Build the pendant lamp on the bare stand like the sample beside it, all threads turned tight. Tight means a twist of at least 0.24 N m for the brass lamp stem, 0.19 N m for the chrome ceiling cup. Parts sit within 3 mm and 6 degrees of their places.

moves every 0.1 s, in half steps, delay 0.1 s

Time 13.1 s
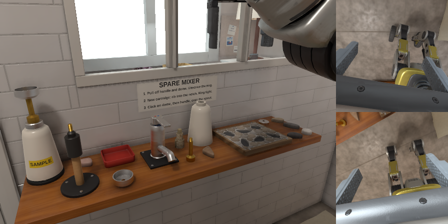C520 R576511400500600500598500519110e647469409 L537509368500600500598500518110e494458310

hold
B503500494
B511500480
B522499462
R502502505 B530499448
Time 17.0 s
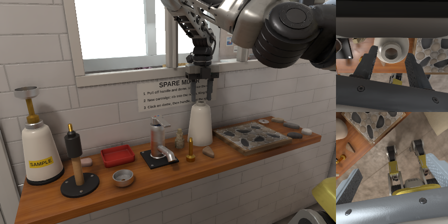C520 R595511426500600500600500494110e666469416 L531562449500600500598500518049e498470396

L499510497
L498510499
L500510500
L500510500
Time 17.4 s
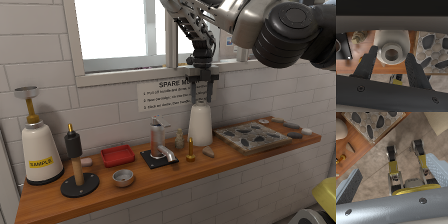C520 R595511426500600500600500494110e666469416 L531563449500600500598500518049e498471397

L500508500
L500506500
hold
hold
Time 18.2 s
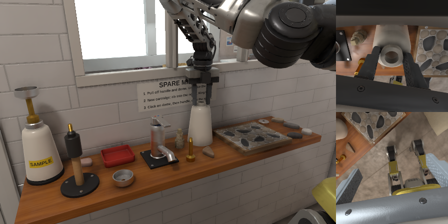C520 R595511426500600500600500494110e666469416 L531565449500600500598500518041e499471397

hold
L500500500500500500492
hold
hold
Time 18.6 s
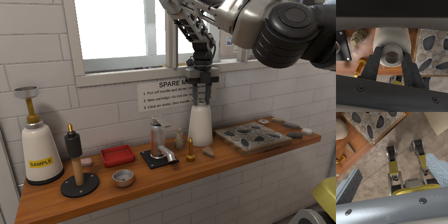C520 R595511426500600500600500494110e666469416 L531565449500600500598500518035e499471397

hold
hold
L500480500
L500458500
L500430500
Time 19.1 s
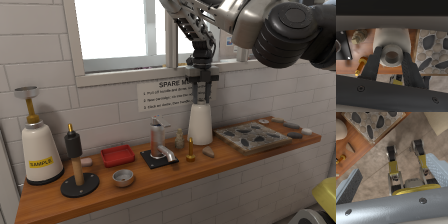C520 R595511426500600500600500494110e666469416 L531561449500600500598500518035e498470396

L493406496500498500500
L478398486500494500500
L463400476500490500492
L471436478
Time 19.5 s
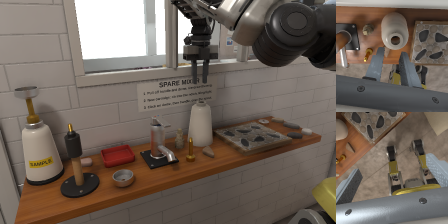C520 R595511426500600500600500494110e666469416 L527542447500600501598499521027e496466388

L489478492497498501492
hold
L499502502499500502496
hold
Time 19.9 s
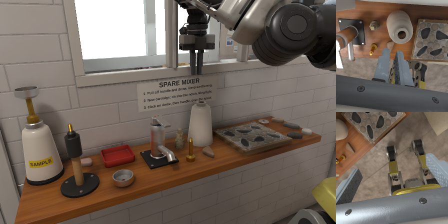C520 R595511426500600500600500494110e666469416 L525537445500600500597500523003e494465382

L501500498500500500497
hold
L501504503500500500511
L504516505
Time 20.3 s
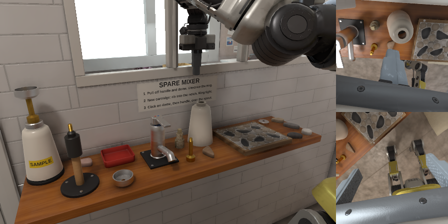C520 R595511426500600500600500494110e666469416 L525537445500600500597500523000e494465382

L511532506500502500520
L518554509500504500500
L520570513500506500515
L518576512500506500500
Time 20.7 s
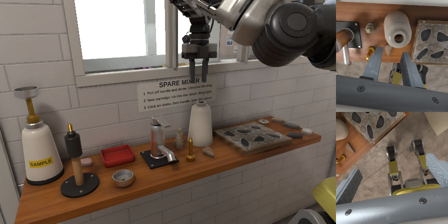C520 R595511426500600500600500494110e666469416 L528546447500600500598500521045e495466386

L518572509
L511556506
L505538503501502498500
L502520501
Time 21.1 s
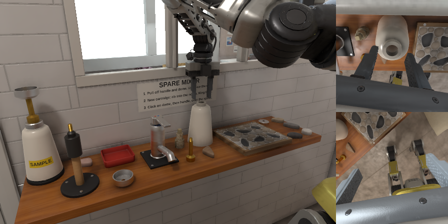C520 R595511426500600500600500494110e666469416 L531561449500600500598500519047e498470395

L500506500500500500503
hold
hold
hold
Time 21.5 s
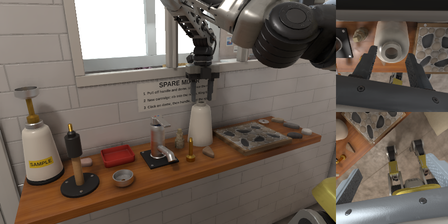C520 R595511426500600500600500494110e666469416 L531561449500600499598500519050e498470396

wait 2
L500504500
L500508500
L498512499
L498510499
L500510500
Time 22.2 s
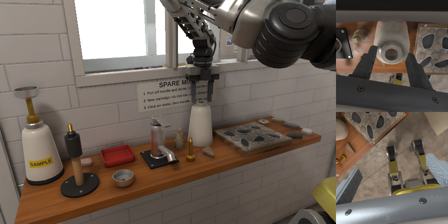C520 R595511426500600500600500494110e666469416 L531563449500600499598500519050e498470396

L500510500
L500506500
L500504500
L500502500502500501492
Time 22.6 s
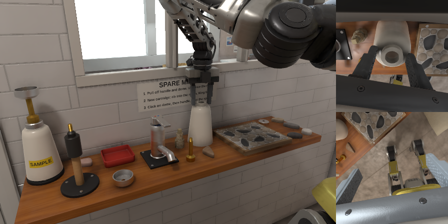C520 R595511426500600500600500494110e666469416 L531565448500600500598500519050e498471397

hold
L501500498
hold
hold
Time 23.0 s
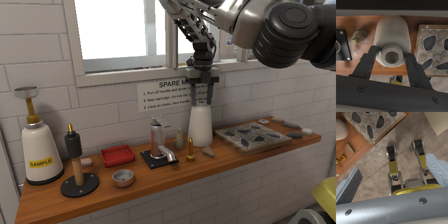C520 R595511426500600500600500494110e666469416 L531565448499600500598500519050e498471397

hold
L500500500498500499492
hold
L500500500500500500492
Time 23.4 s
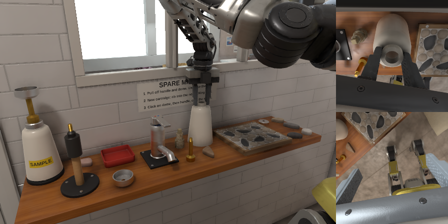C520 R595511426500600500600500494110e666469416 L531565448500600500598500519035e498471397

hold
hold
hold
L500478500
L500454500
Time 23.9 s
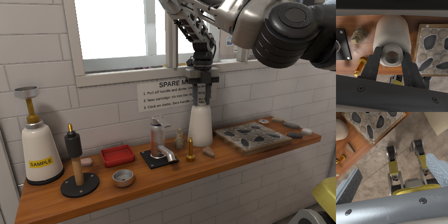C520 R595511426500600500600500494110e666469416 L531565448500600500598500519035e498471397

L498422499
L491398495500498500500
L473386483500494500500
L455390469500488500500
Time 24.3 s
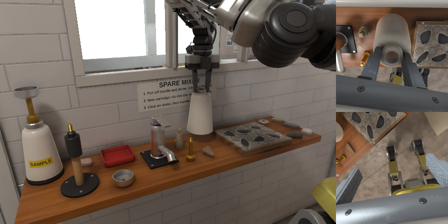C520 R595511426500600500600500494110e666469416 L530550448500600500598500519035e497467390

L437404457500484500500
L422418447500480500500
L411436441500478500500
L409450437499478502500e463548421
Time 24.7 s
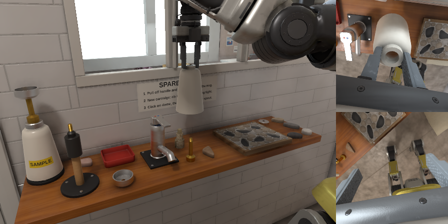C520 R595511426500600500600500494110e666470416 L514526437501600500595499532035e486470368

L411464438499478502500e480528423
L411472441499478502500e496504423
L409476437499478502500e505494423
L401480431499476502500e511490424
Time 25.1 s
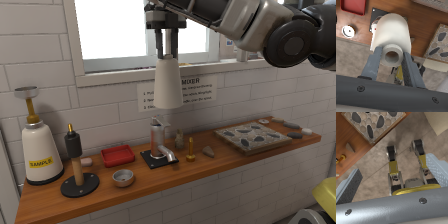C520 R595511426500600500600500494110e666470416 L498519426500600500589499545035e484474355

L394484427499474502500e516490429
L392484426499472502500e517490439
L391484428499472502500e518490450
L391486428499474502500
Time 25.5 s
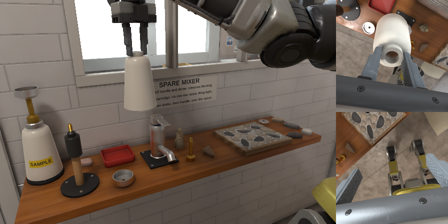C520 R595511426500600500600500494110e666469416 L473515409501600500578499563035e487472338

L392486426499474502500
L392486426499474502500
L398500429499474502500
L405526435499476502500
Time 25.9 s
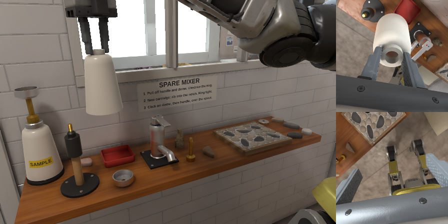C520 R595511426500600500600500494110e666469416 L450513393501600501565499576035e489473334

L426554448499482502500
L454580468498488504500
L476594485e491536488
L490598493
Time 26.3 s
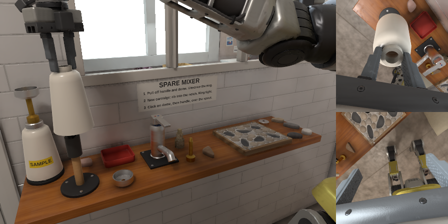C520 R595511426500600500600500494110e666470416 L437527384500600500555500583035e487479332

L498598499500500500500
L500596500
L500584500
L501564498
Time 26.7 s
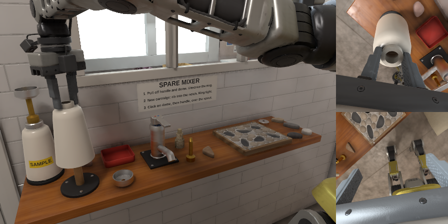C520 R595511426500600500600500494110e666470416 L436548384500600500555500583035e485484331

L501538498
L500514500
hold
hold
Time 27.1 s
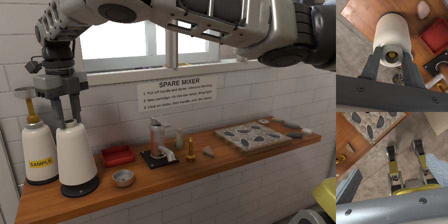C520 R595511426500600500600500494110e666470416 L436556384500600500555500583035e485485332

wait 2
L500500500
L501504498
L501508498
L500508500
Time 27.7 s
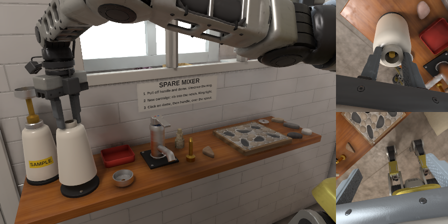C520 R595511426500600500600500494110e666470416 L436556383500600500555500583035e485486332

L500508500
L500508500
L500508500
L500508500
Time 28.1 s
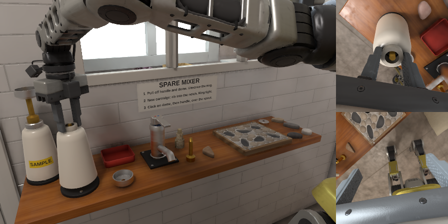C520 R595511426500600500600500494110e666470416 L436559383500600500555500583035e484486332

L500508500
L500508500
L500508500
L502508501
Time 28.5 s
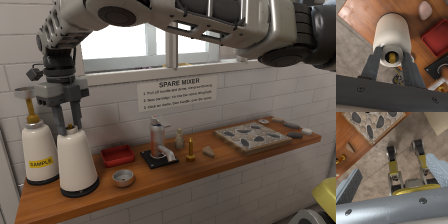C520 R595511426500600500600500494110e666470416 L436561383500600500555500583035e484487333

hold
L500500500
hold
hold
L501502498500500500514
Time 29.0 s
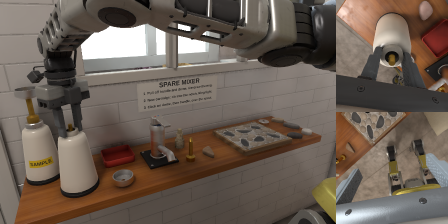C520 R595511426500600500600500494110e666470416 L436562384500600500555500583035e484487333

hold
hold
hold
L502488501
L504468502500498500500
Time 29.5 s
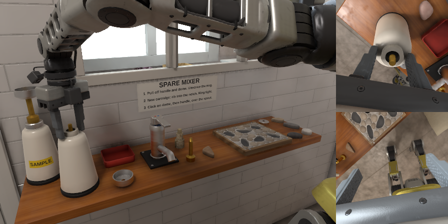C520 R595511426500600500600500494110e666470416 L436562383500600500555500583049e484487333

L518444509498494499500
L540426522497490496500
L565430535498484495500e508480493
L589448550497478494500e505486498
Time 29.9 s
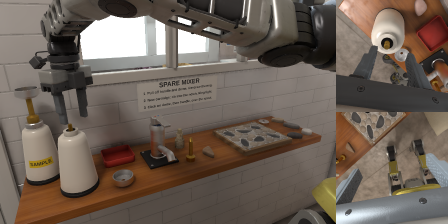C520 R595511426500600500600500494110e666470416 L441551386501600499552500586049e485483331

L605470559496474491503
L612488563496472491500
L613502564497472489500
L613510564499472490500
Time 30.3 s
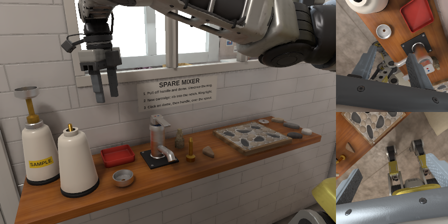C520 R595511426500600500600500494110e666470416 L462543398506600497535500594052e486480333

L613518564499472488500
L612522563499472488500
L611526564499472490500
L611528564499472490500
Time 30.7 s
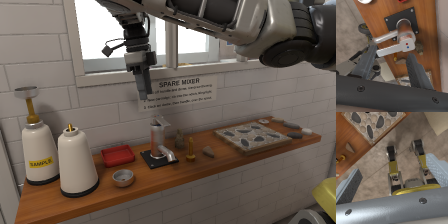C520 R595511426500600500600500494110e666470416 L487546412514599498515500599052e483482341

L609530563501472489500
L609532563501470489500
L607534562501470489503
L607536562503472490500
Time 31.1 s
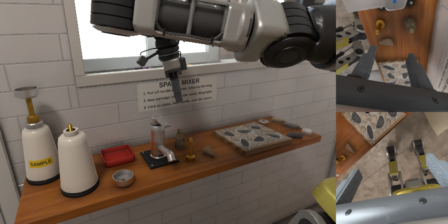C520 R595511426500600500600500494110e666470416 L514554427522597501491501600054e478497361

L607536562503472490500
L607538562503472490500e520584586
L606538564505472491500
L606536564505474491500
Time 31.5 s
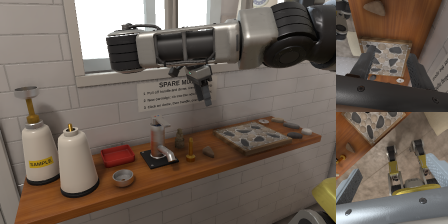C520 R595511426500600500600500494110e666469416 L538562441528596509471500596055e482516380

L605538561503474490500
L605540563505472491500
L604542565505472491500
L604542565504474493500
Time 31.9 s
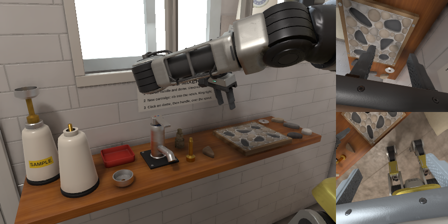C520 R595511426500600500600500494110e666469416 L561570455532593517452500588055e495531397

L602544564506474494503
L600546563508474493500
L597548564506474494500
L596550566506476494500
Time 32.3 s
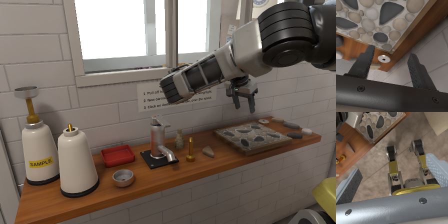C520 R595511426500600500600500494110e666469416 L581579467533591526438500578058e509539407

L593552564507478495500
L584556559506480497500
L565554549505484496500
L540546535504490497500
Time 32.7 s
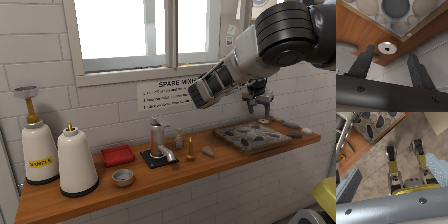C520 R595511426500600500600500494110e666469416 L604591482531588535425500566058e534546416

L519532519
L504516509502498501500
hold
hold
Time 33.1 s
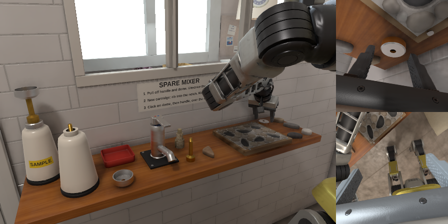C520 R595511426500600500600500494110e666470416 L608596486530588537423500563058e539547416

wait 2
L500500500
L500504500
L501506503
L501508503
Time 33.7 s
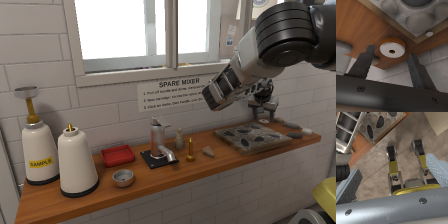C520 R595511426500600500600500494110e666470416 L608597486530588537423500563058e539547416

L503508504
L504508502
L504508502
L503508504
